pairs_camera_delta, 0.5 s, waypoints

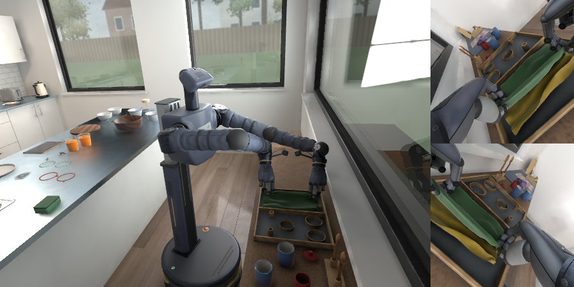R 268 238 1277, 6 93 36, -6 36 -93, 0, tips 16 42 123, 24 57 125, 6 55 124, -10 43 56, -22 42 51. L 459 244 1229, 6 93 36, 40 -35 85, 0, tips 16 -42 122, 24 -56 125, 6 -55 124, -10 -43 56, -22 -42 51. Base. Camera 768, -7 -93 -37

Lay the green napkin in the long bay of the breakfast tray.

R: position x=+2 y=+5 z=+14 rotation rx=+1.0 ry=+0.1 rz=+0.0 thumb thumb_x=+0 thumb_y=+8 thumb_z=-3 index index_x=-1 index_y=-5 index_z=-1 middle middle_x=+1 middle_y=-3 middle_z=-1 ring ring_x=+0 ring_y=+0 ring_z=+0 little little_x=+0 little_y=+0 little_z=+0 | L: position x=+4 y=+4 z=+13 rotation rx=+0.7 ry=+0.3 rz=-0.5 thumb thumb_x=+0 thumb_y=-4 thumb_z=-2 index index_x=-1 index_y=+4 index_z=-1 middle middle_x=+0 middle_y=+1 middle_z=+0 ring ring_x=+0 ring_y=+0 ring_z=+0 little little_x=+0 little_y=+0 little_z=+0 | base forward=+0 left=+0 turn_left=+0.0
